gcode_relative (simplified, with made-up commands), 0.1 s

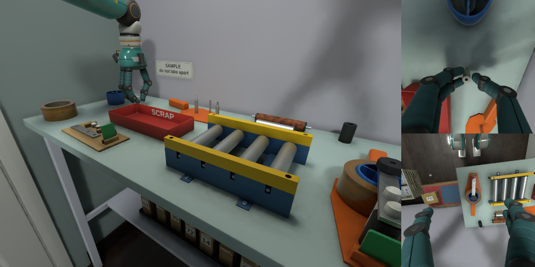R 408 -33 268, 0 0 -100, 0 100 0, 126, tips 0 -75 146, 12 74 147, -12 74 147. L 522 581 36, 0 0 -100, 100 8 0, 13, tips 0 15 145, 12 -15 146, -12 -14 147. Base. Camera 165 56 190, 72 55 -42, 61 -79 0

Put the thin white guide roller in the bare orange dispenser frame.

T2 G91 G1 X0.0 Y0.0 Z0.0 A0.0 B0.0 C0.0 S4.6
T2 M100 (thumb) 0.0 -2.5 0.0
T2 M100 (index) 0.0 2.4 0.0
T2 M100 (middle) 0.0 3.3 0.1
